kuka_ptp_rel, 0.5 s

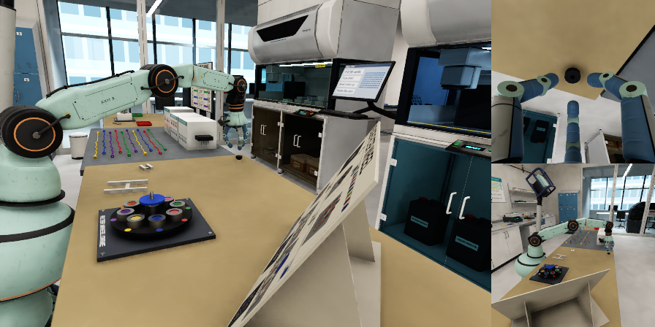R joints -6 54 34 -1 77 -61, 687 76 66, 10 1 -99, 39 92 5, 44, tips 0 -31 146, 26 15 146, -25 15 146. Torso joints 232. Base. Camera -86 -878 328, 63 73 -27, 76 -65 4

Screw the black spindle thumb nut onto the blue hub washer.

PTP_REL {A1 0.09, A2 4.70, A3 -3.90, A4 0.03, A5 -0.81, A6 -0.08}
GRIP(44.1)
